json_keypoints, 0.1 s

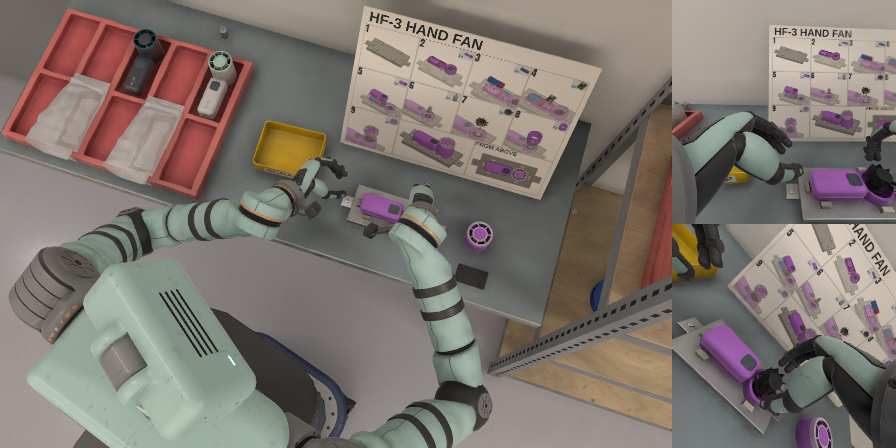R 542 -99 68, -1 0 -100, 95 30 -1, 45, tips 13 10 105, 18 68 105, 4 67 105. L 502 43 103, 41 -59 -69, -82 -58 0, 25, tips 13 -20 105, 18 -58 106, 3 -58 106. Base. Camera 146 -215 1263, 24 18 -95, 56 -83 -2
{"right": {"points": [542.6, -98.9, 188.0, 511.1, -109.0, 68.3, 572.7, -89.8, 67.8], "thumb": [12.9, 10.4, 104.8], "index": [17.9, 67.6, 105.2], "middle": [3.6, 67.4, 105.3]}, "left": {"points": [453.1, 113.4, 186.7, 484.0, 29.5, 103.5, 520.9, 55.5, 103.3], "thumb": [12.7, -20.5, 104.7], "index": [17.7, -58.1, 105.7], "middle": [3.0, -58.3, 105.5]}, "base": [0.0, 0.0, 0.000]}

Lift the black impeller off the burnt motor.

{"right": {"points": [542.4, -99.2, 178.4, 514.5, -107.8, 58.6, 568.6, -90.9, 58.2], "thumb": [12.9, 14.4, 104.8], "index": [17.9, 62.6, 105.2], "middle": [3.6, 62.4, 105.3]}, "left": {"points": [453.1, 112.9, 186.6, 483.8, 29.0, 103.4, 521.1, 55.2, 103.2], "thumb": [12.8, -20.2, 104.8], "index": [17.7, -58.2, 105.7], "middle": [3.0, -58.2, 105.5]}, "base": [0.1, 0.0, 0.000]}
